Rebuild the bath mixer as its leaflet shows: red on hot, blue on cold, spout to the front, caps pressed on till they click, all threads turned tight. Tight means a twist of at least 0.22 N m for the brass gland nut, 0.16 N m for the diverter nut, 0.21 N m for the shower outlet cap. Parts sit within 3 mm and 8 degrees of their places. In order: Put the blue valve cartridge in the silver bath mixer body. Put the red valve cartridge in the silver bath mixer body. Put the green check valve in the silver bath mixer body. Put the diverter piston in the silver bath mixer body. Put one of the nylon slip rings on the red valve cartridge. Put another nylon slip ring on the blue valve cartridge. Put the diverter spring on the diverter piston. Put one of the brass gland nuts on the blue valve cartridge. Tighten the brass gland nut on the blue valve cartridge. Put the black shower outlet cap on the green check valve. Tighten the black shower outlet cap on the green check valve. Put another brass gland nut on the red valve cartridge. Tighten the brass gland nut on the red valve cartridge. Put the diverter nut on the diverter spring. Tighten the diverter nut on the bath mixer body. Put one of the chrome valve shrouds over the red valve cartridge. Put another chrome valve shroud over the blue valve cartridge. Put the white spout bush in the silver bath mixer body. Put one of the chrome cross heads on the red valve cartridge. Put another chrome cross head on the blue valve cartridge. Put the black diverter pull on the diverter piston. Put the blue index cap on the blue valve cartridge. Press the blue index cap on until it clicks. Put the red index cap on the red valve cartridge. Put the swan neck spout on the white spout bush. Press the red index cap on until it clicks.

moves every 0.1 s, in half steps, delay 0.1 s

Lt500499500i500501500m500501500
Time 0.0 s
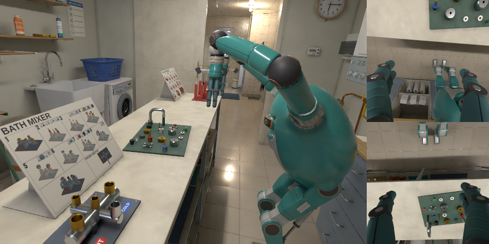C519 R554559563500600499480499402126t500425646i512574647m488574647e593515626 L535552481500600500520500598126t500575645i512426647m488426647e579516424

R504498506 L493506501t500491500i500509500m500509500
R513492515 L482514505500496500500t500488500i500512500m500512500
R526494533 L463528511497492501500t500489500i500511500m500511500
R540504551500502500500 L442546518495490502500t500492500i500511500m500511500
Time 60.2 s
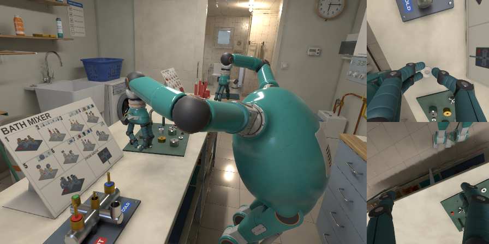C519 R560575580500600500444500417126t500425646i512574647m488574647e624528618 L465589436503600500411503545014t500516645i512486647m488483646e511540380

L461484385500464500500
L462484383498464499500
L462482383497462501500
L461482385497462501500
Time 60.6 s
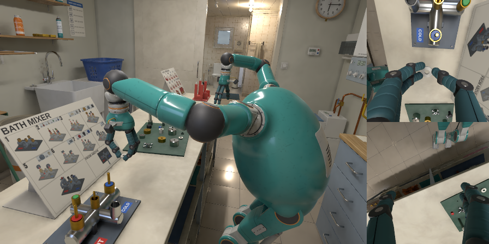C519 R560575580500600500444500417126t500425646i512574647m488574647e624527618 L456586411504600502402503519014t500516645i512487647m488483646e518542375

L461484385498464499500e494500504
L459486384498464499500e484500510
L461492385498464499500e474494516
L464502393497466501500e468492520
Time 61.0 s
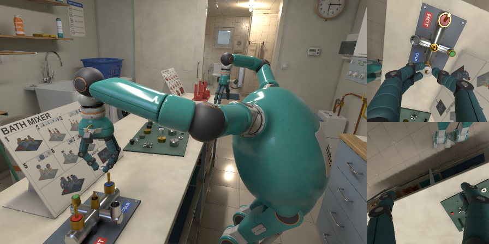C519 R560575580500600500444500417126t500425646i512574647m488574647e624528618 L448582386504600503401504491014t500516645i512487647m488483646e518542375

L467510408497472501500
L475514434497480501500
L484514461497488501500
L491508482t500493497i500505498
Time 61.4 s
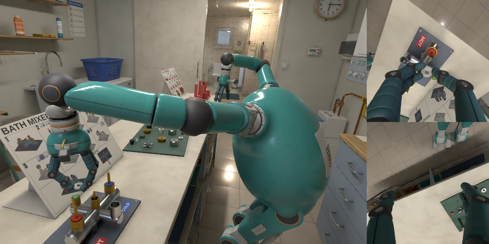C519 R560575579500600500444500417126t500425646i512574647m488574647e624528618 L441584366504600503405505470014t500516645i512487647m488483646e511540380

Lt500494498i500504499m500506498
hold
hold
hold
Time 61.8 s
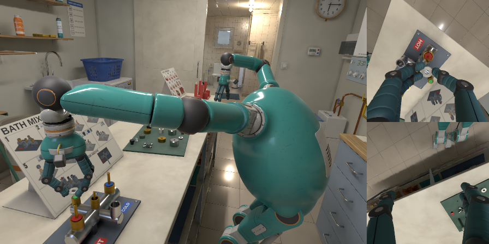C519 R560575580500600500444500417126t500425646i512574647m488574647e624528618 L440585363504600503405504468015t500516645i512486647m488483646e509540381

L503508495497500501500
L505516489
L506528487497500501500
L503534490
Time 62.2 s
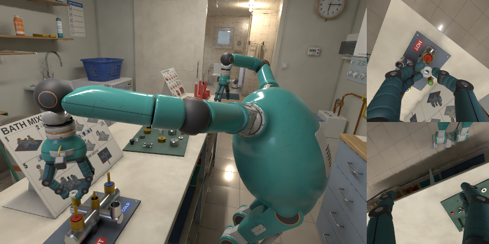C519 R560575580500600500444500417126t500425646i512574647m488574647e624528618 L441586362503600501405503468015t500516645i512486647m488483646e510541380

L501530494
L501526498
L500532500
L500538500
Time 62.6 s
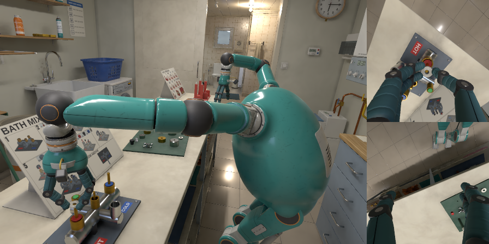C519 R560575580500600500444500417126t500425646i512574647m488574647e624528618 L441593361503600501405503468015t500516645i512486647m488483646e512541379

L500534500
L500526500
L500514500
hold
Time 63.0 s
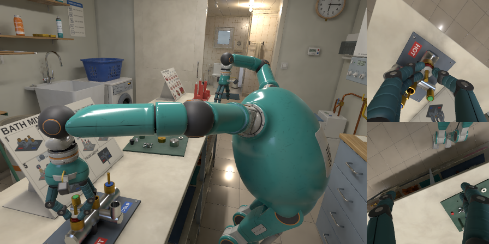C519 R560575580500600500444500417126t500425646i512574647m488574647e624528618 L441600361503600501405503468015t500516645i512486647m488483646e512542378

hold
Lt500497499i500502499m500503499
Lt500499500i500500501m500501500
Lt500501500i500498500m500498500
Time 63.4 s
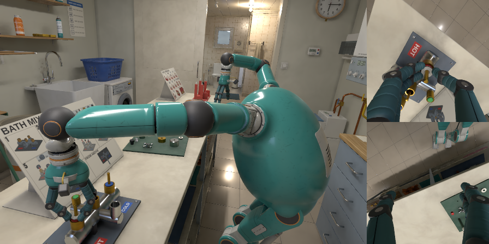C519 R560575580500600500444500417126t500425646i512574647m488574647e624528618 L441600361503600501405503468015t500517645i512486647m488483646e512542378

L500502500498502499500t500503500i500497500m500497500
Lt500504500i500495500m500496500
L500498500t500508500i500488500m500492500
L500486500t500514500i500481500m500486500
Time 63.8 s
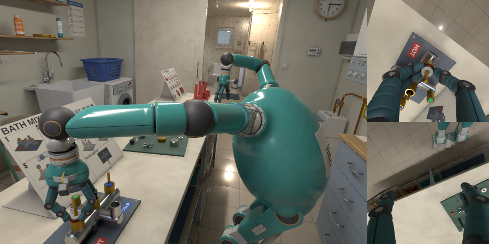C519 R560575580500600500444500417126t500425646i512574647m488574647e624528618 L441600361503600500405503469022t500521646i512484647m488479647e512542379

L500470500502498501500m500489500
L499450502i500492500
L503440508500500500500m500498500
L509452531498508499500
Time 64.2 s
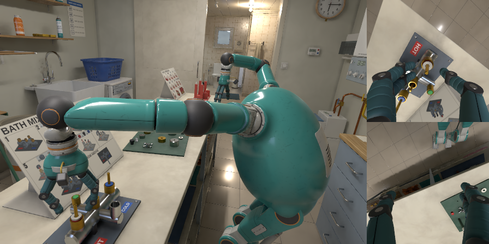C519 R560575580500600500444500417126t500425646i512574647m488574647e624528618 L441592361503600501405503468048t500533646i512467647m488468647e512541379

L515472556500518500500e521504484
L519490583500530500500e528510480
L520502604500536500500e521510484
L522510613501540498500
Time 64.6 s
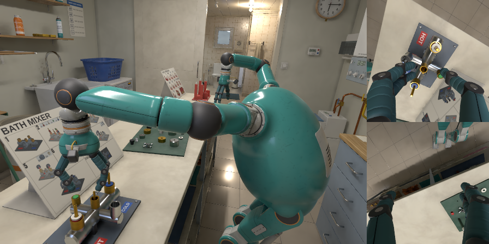C519 R560575579500600500444500417126t500425646i512574647m488574647e624527618 L445587375503600499401502484049t500534646i512467647m488468647e516542376

L522514618501542498500
L522516618501542498500
L522514618503542499500
L522514618503542499500
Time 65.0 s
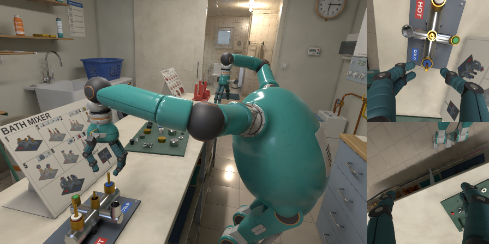C519 R560575580500600500444500417126t500425646i512574647m488574647e624527618 L449590400503600498401503515049t500534646i512467647m488468647e518542375

L522516618501542498500
L520516617501542498500
L520514617503542499500
L526514615503542499500
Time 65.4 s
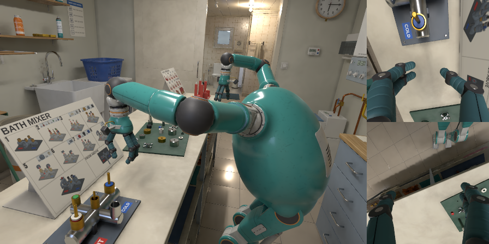C519 R560575580500600500444500417126t500425646i512574647m488574647e624527618 L454593426502600497411503545049t500534646i512467647m488468647e512540379

L528514614503542499500
L531514613501542498500
L536514613500540500500
L541514612502540501500e452486557
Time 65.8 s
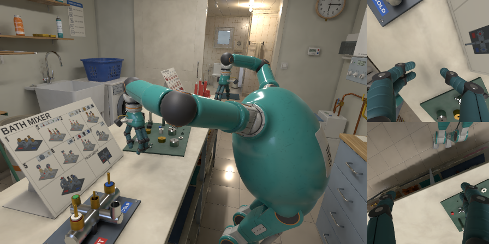C519 R560575580500600500444500417126t500425646i512574647m488574647e624527618 L461596450502600496429504570049t500534646i512467647m488468647e502538388

L547514608503542499500e456478563
L551512605503542499500e455482569
L553514606500542500500e454486575
L553516606500542500500
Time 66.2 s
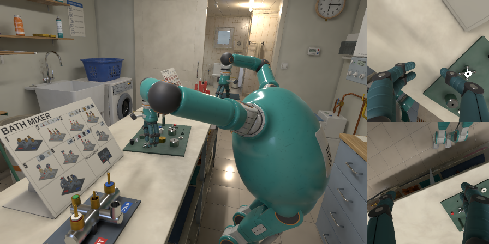C519 R560575580500600500444500417126t500425646i512574647m488574647e624527618 L472599474501600497454503589049t500534646i512467647m488468647e491535401

L553514606501542498500
L553512604503542499500
L555514605503540499500
L554514607502540501500e477494614
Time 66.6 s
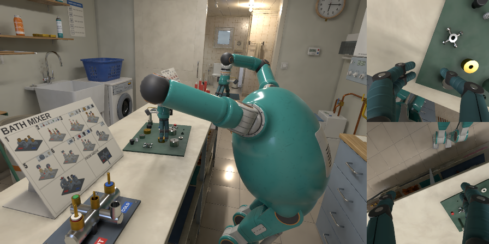C519 R560575580500600500444500417126t500425646i512574647m488574647e624528618 L483602496500600496484504599049t500534646i512467647m488468647e482533421

L553514606502542501500e485498613
L553516606503542499500e495500615
L552522603501540498500e499510611
L546524596500536500500e504518605
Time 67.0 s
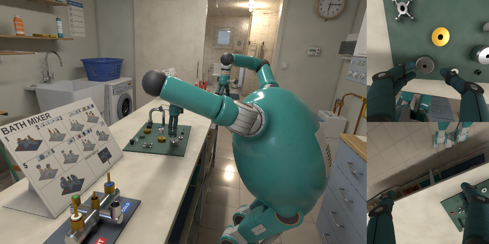C519 R560575580500600500444500417126t500425646i512574647m488574647e624528618 L495606519499600497515503599049t500534646i512467647m488468647e479533446

L539526584502532501500e509522591
L526522560503522499500e508514560
L514518536503512499500
L505510516
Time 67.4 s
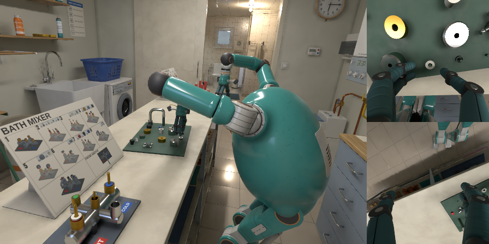C519 R560575580500600500444500417126t500425646i512574647m488574647e624527618 L502611535499600497534503594049t500534646i512467647m488468647e480536466

L501504503500502500500
hold
hold
L501508498t500495500i500504500m500504500
